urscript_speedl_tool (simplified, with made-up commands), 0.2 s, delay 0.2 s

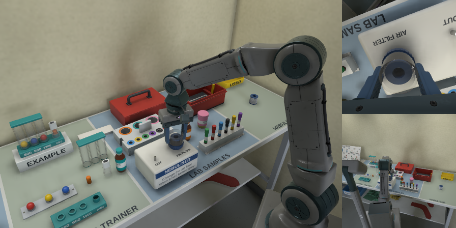R 23 611 723, 0 100 0, -93 0 -36, 52. Camera 736, 1 57 82, 100 -1 0

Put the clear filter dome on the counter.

speedl(in_tool([0.003, 0.014, -0.001, 0.00, 0.00, -2.11]), a=5)
rq_move(160)
